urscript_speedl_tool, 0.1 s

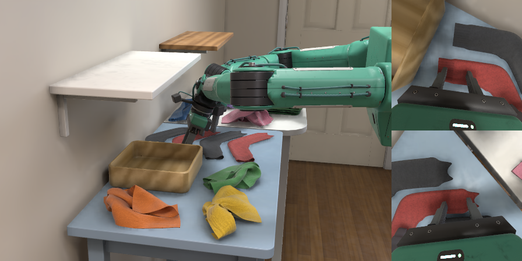R 48 513 1593, -14 98 14, 71 0 70, 48. L -28 512 1415, -38 93 -3, -7 0 100, 48. Base. Camera 1328, 0 31 95, 100 -1 0

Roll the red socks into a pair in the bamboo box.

speedl(in_tool([0.000, 0.000, 0.000, 0.00, 0.00, 0.00]), a=5) # right
rq_move(153) # right
speedl(in_tool([0.000, 0.000, 0.000, 0.00, 0.00, 0.00]), a=5) # left
rq_move(158) # left
set_base([0.000, 0.000, 0.00])
